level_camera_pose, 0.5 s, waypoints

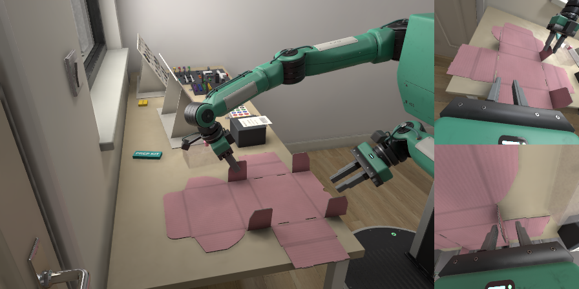R 39 568 902, 47 88 10, -22 1 98, 40. L 308 527 733, -80 60 -3, -14 -14 98, 26. Base. Camera 625, -1 48 88, 100 3 0
R510642476547588510478501598040 L577632433420560497486486598026 B500500500

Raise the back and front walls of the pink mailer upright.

R510646475547588510479501598020 L579632431405528484482496598033
